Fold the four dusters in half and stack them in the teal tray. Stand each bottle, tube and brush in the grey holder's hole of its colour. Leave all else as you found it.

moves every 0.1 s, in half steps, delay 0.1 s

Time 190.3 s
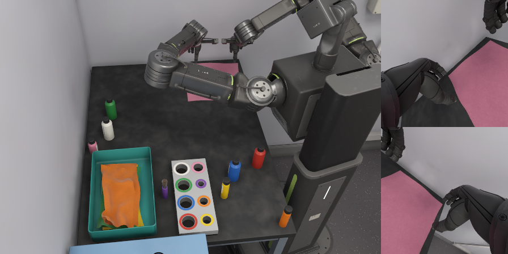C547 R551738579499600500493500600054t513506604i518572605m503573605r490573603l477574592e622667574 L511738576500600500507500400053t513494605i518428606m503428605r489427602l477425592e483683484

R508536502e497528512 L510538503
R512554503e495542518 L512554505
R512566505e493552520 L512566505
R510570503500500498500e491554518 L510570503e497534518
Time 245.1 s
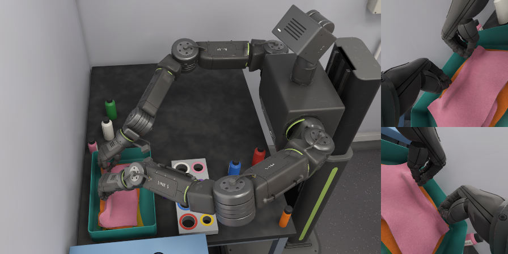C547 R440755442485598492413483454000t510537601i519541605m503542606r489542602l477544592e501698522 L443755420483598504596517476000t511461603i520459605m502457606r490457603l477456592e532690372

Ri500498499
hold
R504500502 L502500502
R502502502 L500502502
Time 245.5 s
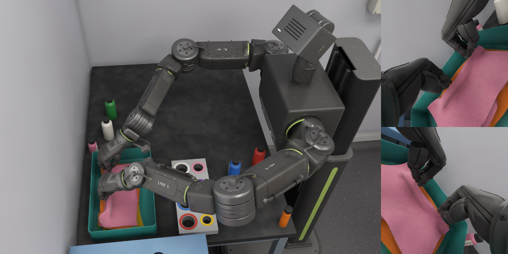C547 R440755442485598492413483454000t510536601i518539604m503542606r489542602l477544592e501698522 L443755420483598504596517476000t511461603i520459605m502457606r490457603l477456592e532690372

R502506502498498502500 L500506502502500502500
R500512502 L498510502502502504500
R498516502498500504500 L498514500502502506500
R496516504498500506500 L496514502502500506500
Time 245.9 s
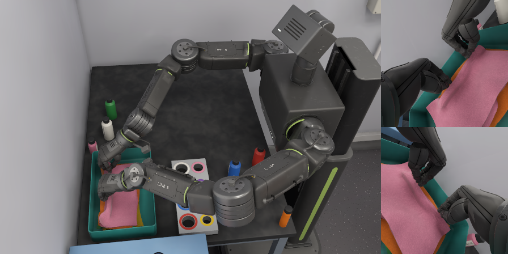C547 R440757442484598491414482453000t509536601i518538604m503542606r489542602l477544592e501699522 L443756420482598504595518476000t511461603i520459605m502457606r490457603l477456592e532691372

R496516502496500506500 L494516502502500506500
R496514502496500508500 L492516502502500508500
R494514502496500508500 L492516500502500508500
R492512502496500508500 L492516500503500510500t501494498i498506498m501503499r500504500l500502500
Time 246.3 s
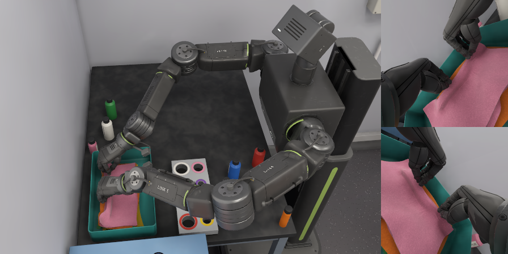C547 R438760442481598490414478453000t509536601i518538604m503542606r489542602l477544592e501701522 L442759420479598506595522476000t511461603i520459605m502457606r490457603l477456592e531694372

R492514502496500508500t500501500i500499499m500498499r500497500l500498500 L492516500503500510500t503481490i497513494m501507496l500504500
R492514502495500510500t502512496i499493497m501495498r500496500l500496500 L492516500501500510500t506470481i496519490m502511494
R492512502496500508500t504525488i498486493m501492495 L492514500502500508500t507470480i498519489
R494512502496500508500t506531482i497484491m501489494 L492512500502500508500i499518490m503511494
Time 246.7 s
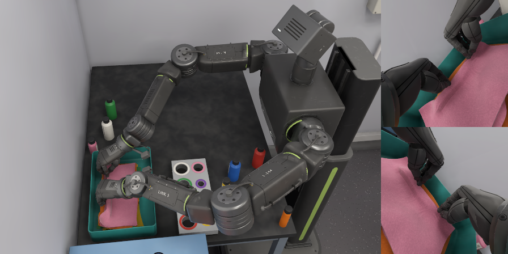C547 R436762442476596487416473454000t510537601i519537604m503542606r489540602l476542592e501704522 L439762419473596507593528476000t509458601i516462604m501457606r490461603l477459592e532699372

R496508502m502489493 L494508500t507474483
R498504502498500504500t506527482i498486491 L498506500
Rt507527482m501486492 L500502502500500502500
R502500502t507526483m503487493 L502500502500500502500
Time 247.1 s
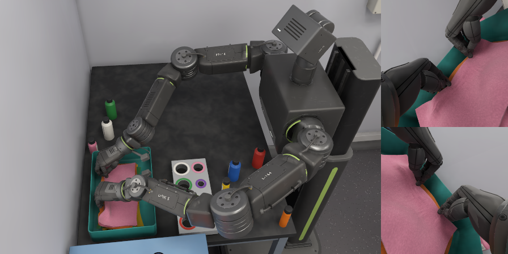C547 R435764442473595485417469455000t509542601i517534602m501544606r489538602l476540592e501707522 L438764419470595508592531477000t511453600i517463604m502457606r490461603l477460592e532702372

Lt507477484e494498506
Rt506523485
Rt507522485i498487492 L502498502
hold
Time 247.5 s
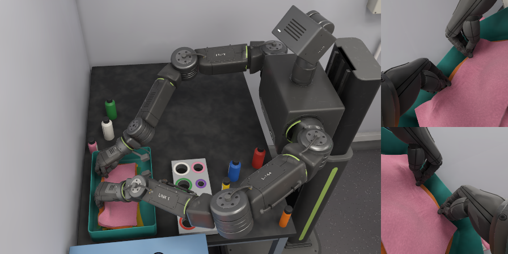C547 R435764442472595485417469455000t510546599i517534602m502543606r489538602l476540592e501707523 L438764419469595508592532477000t511452600i517463604m502457606r490461603l477460592e532702372

hold
hold
hold
Rt507521486
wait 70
R502496502 L502496502
R504488502 L502488502
R504478502500502498500 L504478502500500498500
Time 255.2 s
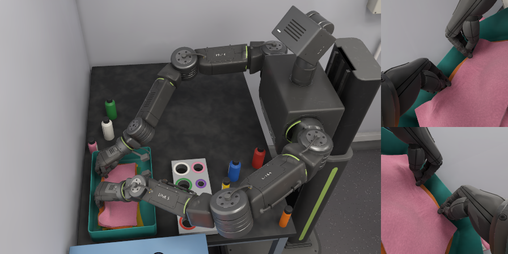C547 R435764442472595485417469455000t511547599i517534602m502543606r489538602l476540592e501707523 L438764419469595508592532477000t511452600i517464603m502457606r490461603l477460592e531702372

R504466502 L506466500498498496500
R504458502502502496500e498464494 L506458500
R506460502 L506458500498498496500
R506464502502502498500 L506464502
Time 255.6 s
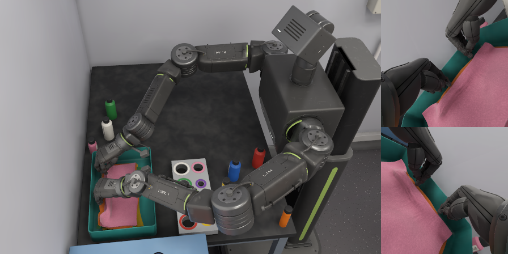C547 R435758442474595486416470455000t511547599i517534602m502543606r489538602l476540592e501704523 L438758419471595507593530477000t511452600i517464603m502457606r490461603l477460592e532698371

R504480502 L504478502
R502488502t506520486i499488492r500501500 Lt505485491i499509494m502509495r500496500l500498500
Rt505514493i500492495m502491495r500504500l500504500 Lt504490496i500506495m502507496l500496500
Rt503507498i500497497m502493496 Lt503493498i500505496m502506497
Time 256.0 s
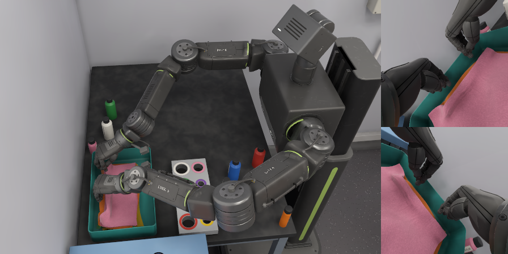C547 R436755442474596487415471456000t510547599i517534602m502543606r489539602l476540592e501700523 L439755419472596507593529477000t511453600i517463603m502457606r490460602l477459592e532694371

Rt502499503i502501499m502496498 Lt502499502i502500499m501505498
Rt501491505i502505500m502498499 Lt501507504i503496501m501503499
R502498502t499489505i501504500m501500499r500502500l500502500 L504498502t499510503i501498500m500501499r500499500l500498500
R502496504500502498500t499481505i501512502m500507500r500508501l499508501 L504494502500498498500t499514503i501491502m500494499r499493500l499493500
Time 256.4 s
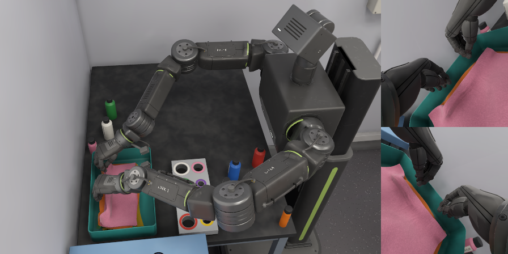C547 R436755442474596487415471456000t512546602i519538602m503543606r489542602l476544592e501700523 L439755419472596507593529477000t512453602i519461603m503457606r490458603l477456592e532694371

R500490508500504496500t498473504i501522502m500514499r500518501l499515501 L506488502498498496500t498523504i502484502m500490500r500487500l500486500
R499484510500506494500t499474504i501519501m500515500r500514500l500516500 L510482503498496494500t498526504i502483501m500489500r500484500
R499476516500510492500t500478501i500516500m501512499r501508499l501510500 L516474503498496492500t499523503i502485501m500492500r500490500
R499470520503514490500i499508501m501508500r500507499l501507499 L520468503497494490500m501493499l500495500
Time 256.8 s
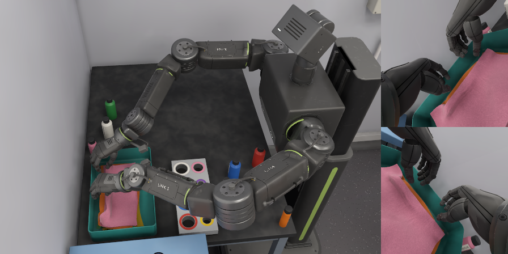C547 R435753443476596488413473458022t511523606i520558603m503557606r489558603l476560592e501699523 L440753419474596506594526479015t510474606i521445604m502446606r490443603l477443592e532692372

R499464524503516488500t501495499r500505500l501504499 L524460503497492486500t501504500i499497501
R497460526501520486500i499501501 L528456505497490484500
R494460530501524486500 L532456506497490484500i498500500e506454508
R492466532501526486500i499499501 L534460506497488484500t501500499i498500500e508458506
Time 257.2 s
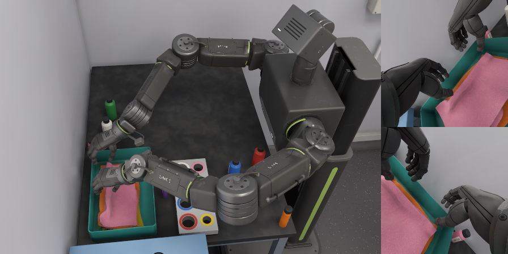C547 R435747447482598491408480467035t511515605i519564604m504563606r489563602l477565592e501695524 L444746419482598503597518483027t511481606i521441605m503441605r489441603l476439592e533686372

R492472534501528486500 L536466506497488486500i498500500
R490478534501530486500t501500499i499499501 L538474506497490488500
R490484534499530488500 L538478506499490488500
R488486533497530488500i499500500 L540482508499492488500t501500500i499500501
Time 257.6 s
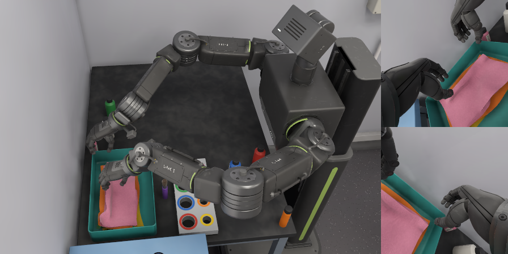C547 R433743452490599493402489484035t512516605i518563606m504563606r489563602l477565591e502691523 L450741420490599501599510490027t511480605i519441605m503441605r489441603l476439592e535680372

R488488533495530490500 L540482510501492490500
R486488533495532490500 L540484510500492492500
R486490531494532492500 L540486510500492492500
R486490531492532494500 L542488510498492492500
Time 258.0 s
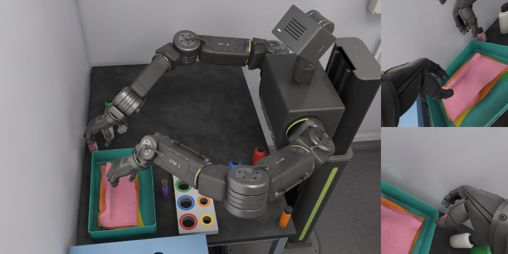C547 R431741458495600491400495503035t512516604i517563605m504563606r489563602l477565591e502691523 L457738421496600501600505495027t512480605i518440606m503441605r489441603l476439592e537677371

R486492531492532494500 L543490512498492494500
R484494531492532496500 L543492512498492494500
R484496529494532498500 L545492512498492496500e510484499
R484500529496532500500 L546496510500492496500e510486499
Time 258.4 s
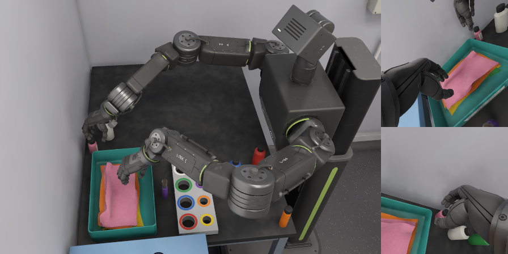C547 R428740463497599487403500523035t512516604i517563605m504563606r489563602l477565591e502690522 L464737423499600500600501500027t512480605i518441606m503441605r489441603l476439592e539675369

R484502529496534500500 L550500511500490498500
R484508529496532500500 L551506513500490498500
R485512527496532502500 L553508513498492500500
R485518527496530502500 L551512513498492500500
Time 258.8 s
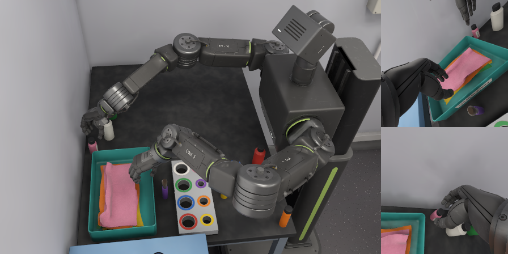C547 R424741468495599486409501541035t512515604i517563605m504563606r489563602l477565591e502691520 L473737425500600500600500506027t512480605i518441606m503441605r489441603l476439592e542673368

R487518523496528504500 L549514513500492500500
R487520521496524504500 L546514510500492498500
R489516517498520504500 L538512510
R491514516498516502500 L532510508500496500500
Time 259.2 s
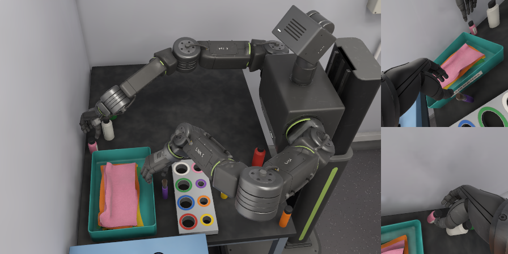C547 R421744472491598484417501556035t512515604i517563605m504563606r489563602l477565591e502694517 L481740426500600500599500511027t512480605i518441606m503441605r489441603l476439592e543673367

R495510510500512502500 L524508507e498500502
R498508508500508502500 L518506505500498500500e498496504
R500502506500506502500 L510502503
R502500504
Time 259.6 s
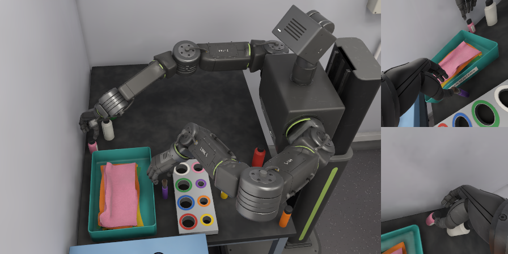C547 R420746473489598485421500562035t512515604i517563605m504563606r489563602l477565591e502696515 L485741427500600500599500512027t512480605i518441606m503441605r489441603l476439592e543673367

L504500502
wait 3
R502500502 L502500502
R502504504 L502504502
R500508506 L502506502
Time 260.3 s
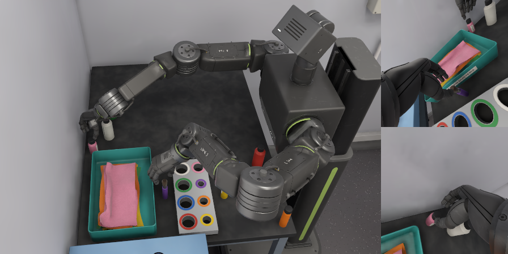C547 R420747473488598485422500562035t512515604i517563605m504563606r489563602l477565591e502696515 L485741427500600500599500512027t512480605i518441606m503441605r489441603l476439592e543673367

R500510508 L502508502500498500500
R500512508 L502510502
R500512508 L502510502
R500512508500500502500 L502510502
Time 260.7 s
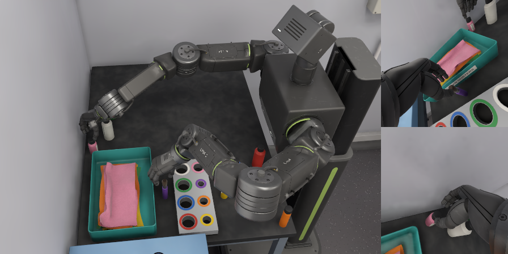C547 R419749474488598485422500562035t512515604i517563605m504563606r489563602l477565591e502697515 L485743428500600500599500513027t512480605i518441606m503441605r489441603l476439592e543674367

R502510506 L502512502
R502510504 L502512502
R502508504 L502512502
R502508502 L502512502
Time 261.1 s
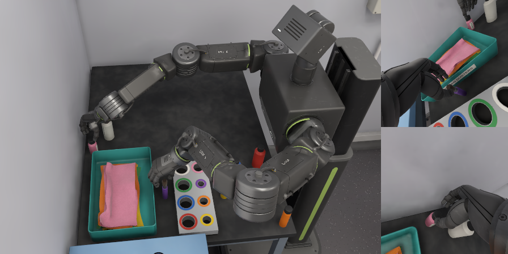C547 R419751475487598485422500562035t512515604i517563605m504563606r489563602l477565591e502698516 L485746428500600500599500513027t512480605i518441606m503441605r489441603l476439592e542675367

R504508502 L502512502
R504508502 L502512502
R504508502 L502514500
R502506502 L502514500
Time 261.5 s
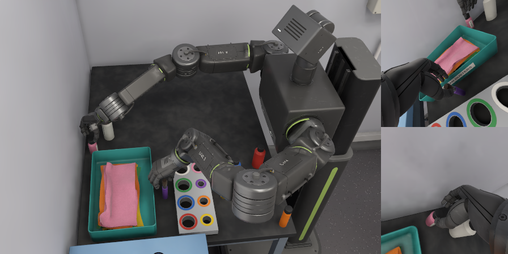C547 R419753475487598485422500562035t512515604i517563605m504563606r489563602l477565591e502699516 L485748428500600500599500513027t512480605i518441606m503441605r489441603l476439592e541676367

R502506502 L502512500
R502506502 L502512502
R504506502 L502512502
R504506500 L502514502
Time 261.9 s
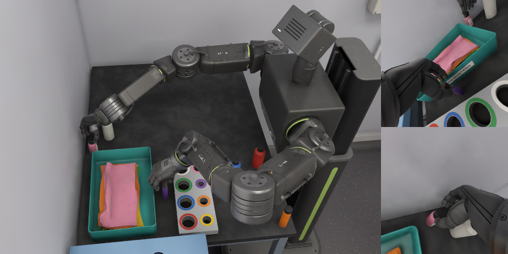C547 R419754475487598485422500562035t512515604i517563605m504563606r489563602l477565591e502700515 L485751428500600500599500513027t512480605i518441606m503441605r489441603l476439592e540678367

R504506500 L502512502
L502512500
R504504502 L502512500
L502512500
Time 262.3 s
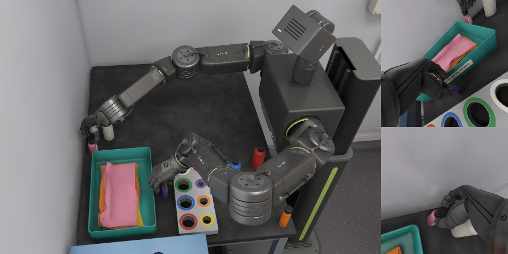C547 R419755475487598485422500562035t512515604i517563605m504563606r489563602l477565591e502700515 L485753428500600500599500513027t512480605i518441606m503441605r489441603l476439592e539679368

R502502502 L502508502
R502500502 L502504502
hold
hold
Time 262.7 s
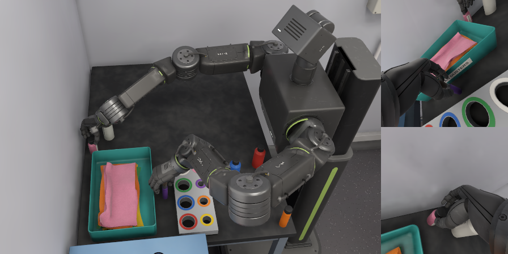C547 R419756475487598485422500562035t512515604i517563605m504563606r489563602l477565591e502701515 L485755428500600500599500513027t512480605i518441606m503441605r489441603l476439592e539680368

R506498498t500501500i500499500m500498500r500499500l500498500 L506498498t500498500i500502500m500501500r500502500l501501500e504492496
R508498492t500505500i500495500m500494500r500495500l500494500 L510498495t500494500i500506500m500505500r500506500l501505500
L510498495
Rt500505500i500495500m500494500r500495500l500494500 Lt500495500i500506500m500505500r500506500l500505500
Rt500504500i500494500m500494500r500495500l500495500 Lt500495500i500506500m500505500r500506500l500505500
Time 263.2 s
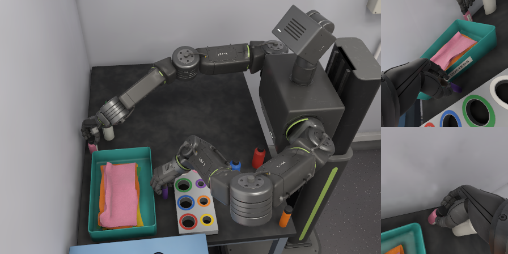C547 R419756474487598485422500563027t512519604i517559605m504558606r489559602l477560591e502701515 L486755427500600500599500513018t512476605i518445606m503444605r489446603l477443592e540680367

Rt500504500i500494500m500494500r500495500l500495500 Lt500495500i500506500m500505500r500506500l500506500
Rt500504500i500494500m500494500r500494500l500495500 Lt500495500i500507500m500505500r500506499l500506500
Rt500499500m500499500r500494500l500495500 Lt500500499i500502499m500505500r500506499l500506500
Rt501505499i500497499m500498499r500494500l500495500 Lm500505500r500505500l500506500
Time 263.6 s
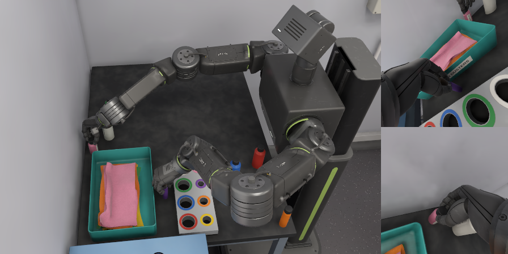C547 R419756474487598485422500562018t512522605i517553606m504552606r489553602l477554592e502701514 L486754427500600500599500513009t512472605i518450606m503450605r489453602l477450592e540680367

Rt501512497i500496498m500498498 Lm500505500
Rt501514496i500496498m500497498 Lt501492498i499506499m500500499r500502500l500504499
Rt501510498 Lt501486497i499508499m500500499
Ri500494499m500495499r500499500l500499500 Ll500501500
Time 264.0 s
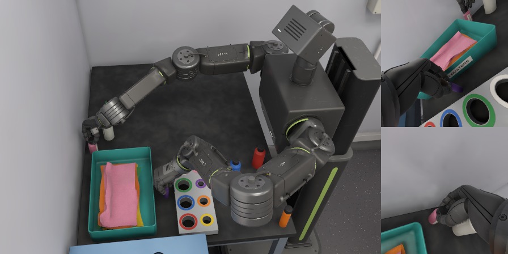C547 R419756474487598485422500562016t513524604i518553605m503553605r489547602l477549592e502701514 L486755427500600500599500513008t512474604i518452605m503453606r489458602l477456592e540680367

Li500508497m500502498
Rt500509498r500499500 Lt501490497i500509496m500503498
hold
Lt502489497
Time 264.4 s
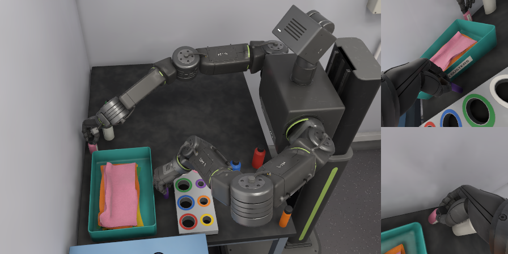C547 R419756474487598485422500562016t513523605i518553606m503552606r489546602l477548591e502701514 L486754427500600500599500513006t512471605i518452606m503452605r489458602l477457592e540680367

hold
hold
R504496502 L502496502t503488496i498509497
R504492502 L502492500
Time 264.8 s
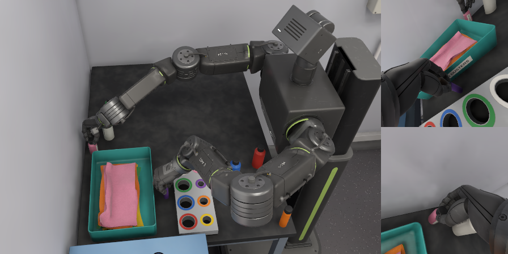C547 R419756474487598485422500562016t513523605i518553606m503552606r489546602l477548591e502701514 L486755427500600500599500513006t511471605i519452606m503452605r489458602l477457592e540680367

R504484500 L502486500i499510497
R504478500 L502480502i499511496
R504472502 L502472502502502500500m501503499
R506466502498500498500 L504466502t502488496
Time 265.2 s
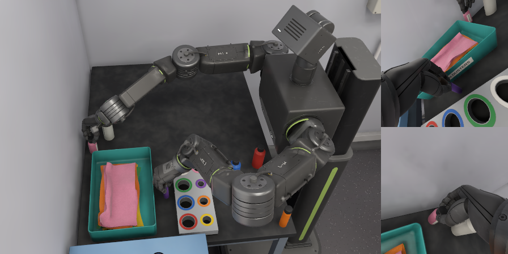C547 R419753473487598485422500562016t513523605i518553606m503552606r489546602l477548591e502700515 L486752427500600500599500513006t512471604i518452606m503452605r489458602l477457592e541679367

R512460503498498498500 L506462502500506500500
R520456503500494500500 L510460503500510500500t503486496
R534454508500484500500 L520458507500518500500i500511496
R548454509500476500500 L528460509500524500500
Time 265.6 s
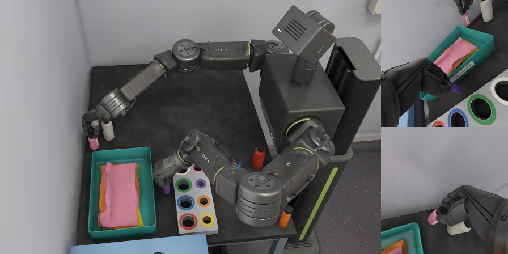C547 R421747473488598484421500561016t513523605i518553606m503552606r489546602l477548591e502696517 L487746427500600500600500509006t512471605i517452606m504452605r489458602l477457592e543676365

R556466509500472500500t500511497i499493498e504458574 L532468510500528500500e531484484
R558482509500472500500t500513497m500495498e507460564 L532482510500528500500e525492485
R556494509498474498500t501514496i499492497e509466557 L530492508500526500500
R556498509498476498500e509478555 L530496510500526500500
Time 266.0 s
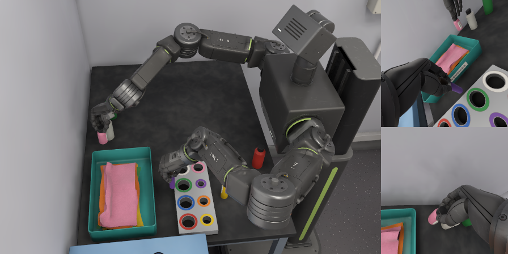C547 R431741475490598482412499547016t512524605i518552606m503552606r489546602l477548591e502688530 L492741428500600500600500492006t512471605i519452606m504452605r489458602l477457592e549674362

R558500509500476498500 L530496508500526500500
R558500509500476498500m501494497 L532496510500528500500
R560500509500476498500 L532498508500528500500
R560500509500476498500 L532498510500528500500
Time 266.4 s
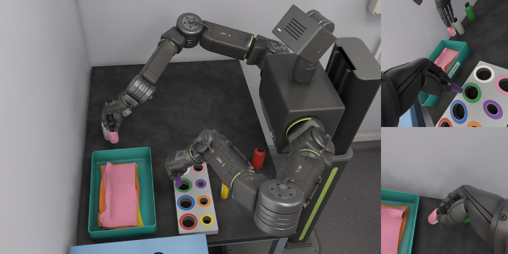C547 R440741476493598481406500534016t513524605i518552605m503552606r489546602l477548591e504684540 L497740430500600500597500476006t512471605i519452606m504452605r489458602l477457592e553675359

R560500509500476500500 L530498510500526500500
R560498509500476500500 L530498510500526500500i498512495
R560498507500476498500 L530498510500526500500
R562500505500476498500 L530500510500526500500
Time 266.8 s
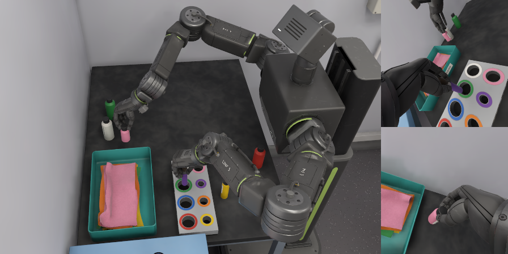C547 R451741477495598480402499520016t513524605i518552605m503552606r489546602l477548591e507683549 L502740431500600500592501460006t512471605i518452606m504452605r489458602l477457592e556676356

R562500503500476498500 L530500510500524500500e515520485
R562500503500474500500 L530500508500524500500
R564500501500474498500 L530500508500524498500
R564502499498474498500 L528502509500524500500
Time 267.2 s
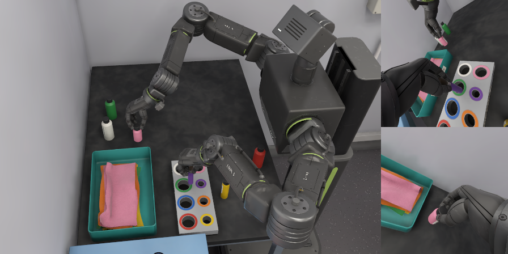C547 R461741478499598480400500505016t513524605i518552605m503552606r489546602l477548591e509683556 L507741432499600500585501447006t512471605i518452606m504452605r489458602l477457592e559679354

R566502499498474498500 L528504509500522500500
R564504499500474500500 L528506509500522500500
R562504499500476500500 L526506507500520500500
R558506499500478500500 L522506507500518500500
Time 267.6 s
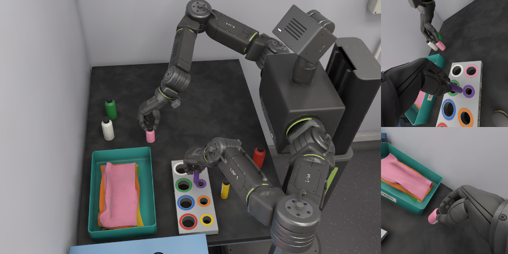C547 R473742478502598480401500489016t513524605i518552605m503552606r489546602l477548591e512683561 L512741434500600500577500436006t512471605i518452606m504452605r489458602l477457592e562681353

R550504499500480498500t500511497i500493498m500495498 L520506505500516500500
R542504500500482498500t500510497i500494498m500496498 L518506505500514498500
R534502500500486498500t500509497 L514504505500510498500
R528502499500490500500 L510502505500508498500
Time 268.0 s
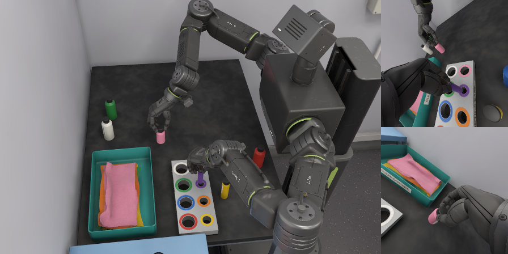C547 R481743477505598480403500478016t512523604i518552605m503552605r489546602l477548591e514684565 L515743435500600500570500429006t512471605i518452606m504452605r489458602l477457592e563682352

R520500499500492500500i499495499m501496499 L508502502500506500500
R514500499
R508500500 L504500502500502500500
hold
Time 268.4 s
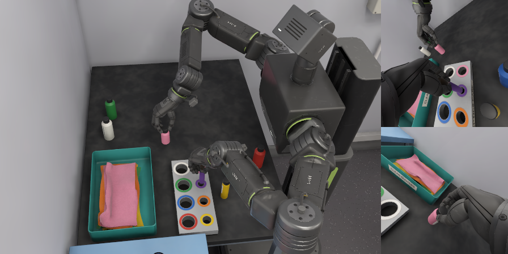C547 R484743477506598480404500473016t512523604i517553606m504553606r489546602l477548591e514684566 L516743435500600500568500426006t512471605i518452606m504452605r489458602l477457592e563682352

hold
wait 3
L502500498
Lt504486495
hold
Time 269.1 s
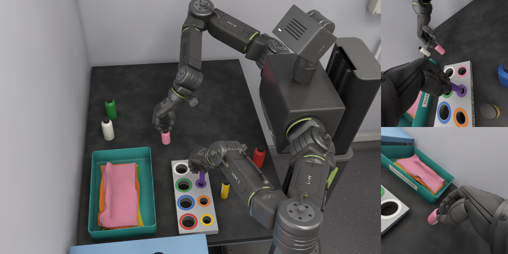C547 R484743477506598481404500473016t512523604i517553606m504553606r489546602l477548591e514684566 L516743435500600500567500426006t512471605i518452606m504452605r489458602l477457592e563682352

hold
hold
L500502502502500502500
L500504502
